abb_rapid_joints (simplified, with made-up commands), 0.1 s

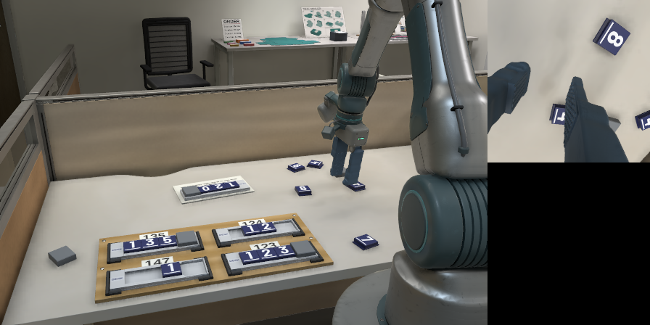R joints 22 29 109 6 35 65, 544 -188 71, 14 1 -99, 99 -2 14, 44. Torso joints 60. Base. Camera -323 473 532, 84 -38 -38, -41 -91 0
MoveAbsJ [21.7,29.2,108.8,6.3,34.7,64.7], v10, fine, tool0;
g_MoveTo 43.6;
Set_torso [60.0];
Set_base [0.0,0.0,0.0];

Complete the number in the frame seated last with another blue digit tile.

MoveAbsJ [25.6,34.1,101.9,7.7,35.7,57.8], v400, fine, tool0;
Set_base [0.0,-0.2,0.0];
